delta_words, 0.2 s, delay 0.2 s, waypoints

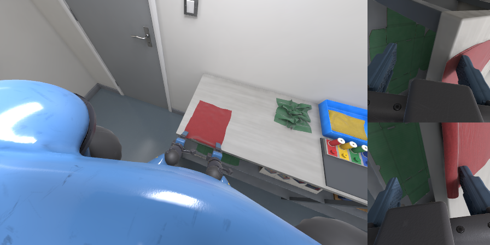R 196 765 210, 27 69 67, 25 -72 64, 83. L 2 766 287, 27 69 67, 25 -73 64, 87. Base. Camera 1565, 0 88 47, 100 0 0

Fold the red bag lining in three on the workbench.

R left 3 up 4 near 8 tipnear 1 close 17 L left 4 up 5 near 8 tipnear 1 close 18 B500500500
